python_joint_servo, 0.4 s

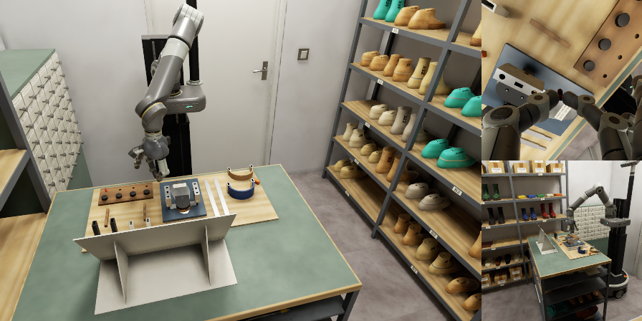R joints -24 42 -43 105 17 58 100, 577 -94 146, -5 -3 -100, -87 -49 6, 3, tips 0 -16 175, 30 102 174, 0 10 178, -30 102 174. Torso joints 863. Base. Camera 1594 -71 858, -80 25 -55, 27 96 4
arm.servo_j([-0.417, 0.728, -0.750, 1.828, 0.300, 1.019, 1.753])
arm.gripper.move(0.003)
arm.move_thumb(0.000, -0.016, 0.175)
arm.move_index(0.030, 0.102, 0.174)
arm.move_middle(0.000, 0.010, 0.178)
arm.move_ring(-0.030, 0.102, 0.174)
torso.move(0.863)
base.move(0.000, 0.000, 0.000)

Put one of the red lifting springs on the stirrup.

arm.servo_j([-0.530, 0.807, -0.741, 1.625, 0.256, 1.173, 1.909])
arm.gripper.move(0.000)
arm.move_thumb(0.000, -0.008, 0.172)
arm.move_index(0.030, 0.101, 0.174)
arm.move_middle(0.000, -0.001, 0.172)
arm.move_ring(-0.030, 0.108, 0.170)
